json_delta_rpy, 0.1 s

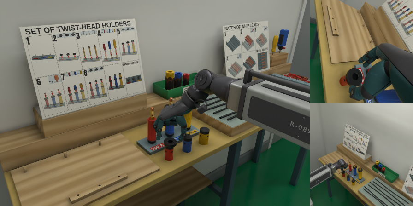R 630 17 97, 0 -1 -100, 80 60 -1, 59, tips 15 11 122, 24 87 123, 6 83 123, -9 31 78, -18 32 70. Base. Camera 146 581 572, 64 -64 -43, -71 -71 1

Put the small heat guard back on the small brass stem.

{"arm": {"position": {"x": 0.2, "y": 0.0, "z": -6.0}, "rotation": {"roll": 0.3, "pitch": 0.0, "yaw": 0.0}, "grip": 0.57, "index": {"index_x": 0.0, "index_y": -1.9, "index_z": -0.1}, "middle": {"middle_x": 0.0, "middle_y": -2.0, "middle_z": 0.0}}}
